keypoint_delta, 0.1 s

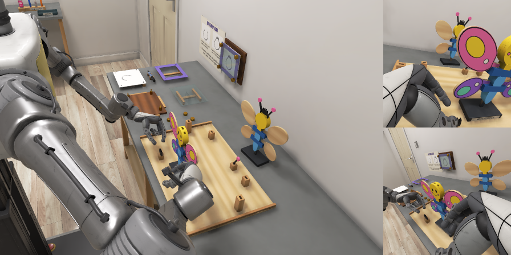R -33 689 646, -58 68 44, 58 -2 81, 35, tips 14 25 134, 25 76 135, 7 76 135, -11 44 72. L -104 814 973, 35 64 -68, -91 5 -42, 10, tips 15 -32 134, 16 -69 135, 7 -47 80, -11 -43 71. Base. Camera 901, 3 60 80, 100 -4 0

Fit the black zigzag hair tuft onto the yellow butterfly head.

R491517482512495532518495514t500500500i500499500r500500500 L500500500t499500500i500500500m500501500r500500499 B500500500
